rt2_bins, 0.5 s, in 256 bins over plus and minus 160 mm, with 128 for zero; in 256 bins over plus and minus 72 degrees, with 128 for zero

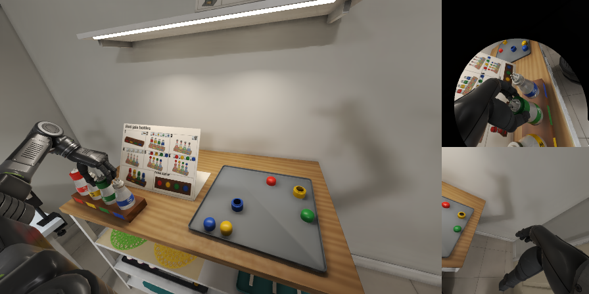R 447 -157 408, 0 0 -100, 100 0 0, 96, tips 15 -12 123, 21 106 124, 4 106 125, -13 107 122, -28 104 102. L 179 724 141, 3 0 -100, -68 73 -2, 34, tips 29 -23 123, 24 -74 125, 5 -71 124, -10 -43 56, -22 -42 50. Base. Camera 122 62 512, 65 58 -49, 63 -77 -7

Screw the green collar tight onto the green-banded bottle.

0 128 128 128 128 128 128 0 128 128 128 128 128 128 128 128 128 128 128 128 128 128 128 130 128 127 128 129 128 205 130 128 128 128 128 128 128 128 128 128 128 128 128 128 128 128 128 128
